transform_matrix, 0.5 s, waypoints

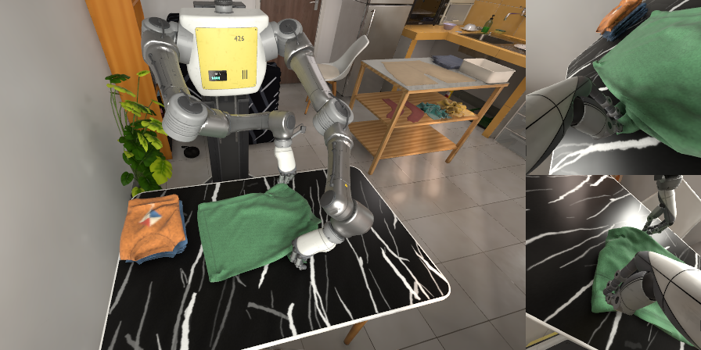R 420 168 793, -26 0 -97, 97 0 -26, 0, tips 18 48 132, 27 57 136, 6 49 132, -11 56 132. L 743 128 747, 0 0 -100, 0 100 0, 0, tips 17 -41 135, 26 -56 136, 7 -55 137, -11 -52 132. Base. Camera 1094 -113 1461, -71 20 -67, 23 97 4
right matrix: 0.005 0.966 -0.260 0.420 1.000 -0.004 0.005 0.168 0.003 -0.260 -0.966 0.793; gripper: 0.000; thumb: 0.018 0.048 0.132; index: 0.027 0.057 0.136; middle: 0.006 0.049 0.132; ring: -0.011 0.056 0.132
left matrix: -1.000 0.002 -0.003 0.743 0.002 1.000 -0.003 0.128 0.003 -0.003 -1.000 0.747; gripper: 0.000; thumb: 0.017 -0.041 0.135; index: 0.026 -0.056 0.136; middle: 0.007 -0.055 0.137; ring: -0.011 -0.052 0.132
base: 0.000 0.000 0.000

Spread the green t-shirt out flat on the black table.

right matrix: -0.059 0.975 -0.212 0.421 0.998 0.060 -0.005 0.167 0.007 -0.212 -0.977 0.789; thumb: 0.018 0.048 0.133; index: 0.026 0.055 0.136; middle: 0.006 0.055 0.135
left matrix: -1.000 0.003 -0.004 0.742 0.003 1.000 -0.002 0.128 0.004 -0.002 -1.000 0.744; thumb: 0.024 -0.088 0.107; index: 0.018 -0.028 0.121; middle: 0.005 -0.039 0.127; ring: -0.011 -0.052 0.131
